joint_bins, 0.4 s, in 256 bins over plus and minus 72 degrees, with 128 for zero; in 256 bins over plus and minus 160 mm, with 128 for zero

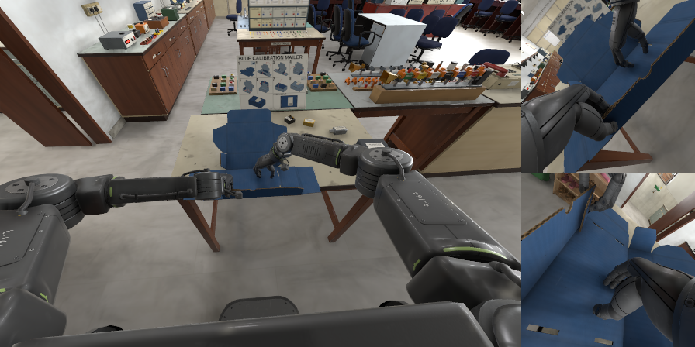R joints 74 20 -98 57 109 -47 -49, 596 -57 17, -2 -9 -100, 26 96 -10, 37, tips 13 13 105, 18 62 105, 3 65 105, -10 66 102, -23 67 92. L joints 74 39 -102 113 31 -66 82, 496 88 51, 0 0 -100, -99 16 0, 7, tips 12 -30 103, 17 -49 104, 3 -50 103, -11 -48 102, -23 -50 92. Torso joints 777. Base. Head -4 50. Camera 128 -3 593, 64 -5 -77, -7 -100 0

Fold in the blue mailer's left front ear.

128 128 128 128 128 128 128 132 128 128 128 128 130 128 128 128 128 128 128 128 128 128 128 128 128 128 128 128 128 128 29 128 130 129 129 127 129 128 128 129 128 130 128 128 130 128 128 128 128 128 128 128
